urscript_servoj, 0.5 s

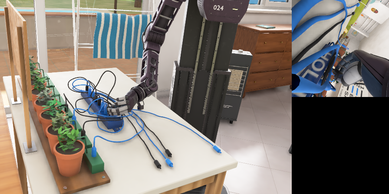R joints -32 16 0 88 -102 -42 53, 279 -398 64, 26 -94 -22, 96 26 5, 8, tips 12 29 104, 19 50 105, 5 50 104, -8 36 47, -18 35 43. Torso joints 817. Base. Camera 1209 -298 536, -92 3 -40, -1 100 9
servoj([-0.5542, 0.2859, -0.0015, 1.5353, -1.7800, -0.7324, 0.9209])
rq_move(228)
set_thumb([0.012, 0.029, 0.104])
set_index([0.019, 0.050, 0.105])
set_middle([0.005, 0.050, 0.104])
set_ring([-0.008, 0.036, 0.047])
set_little([-0.018, 0.035, 0.043])
set_torso([0.817])
set_base([0.000, 0.000, 0.0000])

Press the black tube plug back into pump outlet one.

servoj([-0.5395, 0.2878, -0.0157, 1.4994, -1.7963, -0.7450, 0.9479])
rq_move(255)
set_thumb([0.015, 0.049, 0.095])
set_index([0.018, 0.039, 0.101])
set_middle([0.005, 0.041, 0.100])
set_ring([-0.009, 0.035, 0.047])
set_little([-0.018, 0.034, 0.043])
set_base([0.000, 0.000, -0.0003])
